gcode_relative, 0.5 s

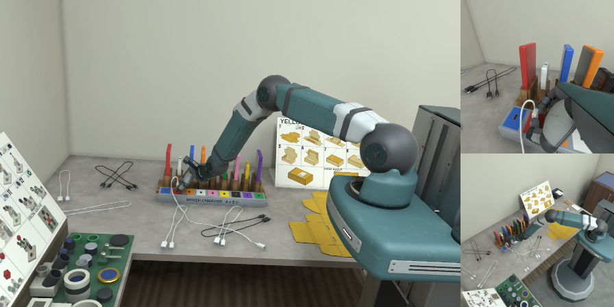R 527 -550 45, 63 -1 -78, -6 -100 -4, 4, tips 18 33 107, 19 59 109, 6 45 63. Base. Camera 466 742 707, -9 -93 -37, -99 6 10

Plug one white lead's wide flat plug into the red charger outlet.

G91 G1 X-1.1 Y-2.6 Z-1.4 A-3.0 B5.8 C5.4 S0.0
